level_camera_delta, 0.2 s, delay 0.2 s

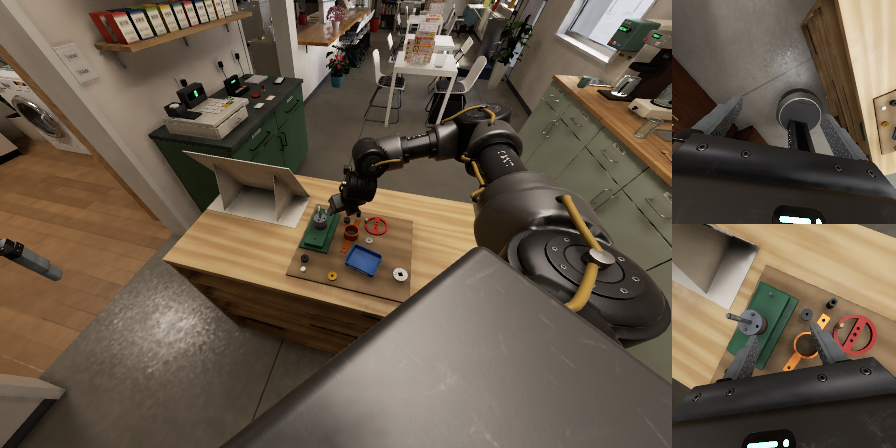R 18 556 544, -20 86 46, 91 0 40, 70. L -543 351 154, 0 100 0, 82 0 57, 110. Head -35 49. Camera 712, 0 76 65, 100 0 0

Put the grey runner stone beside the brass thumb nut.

R435497512500495500500 L499500500500500500500
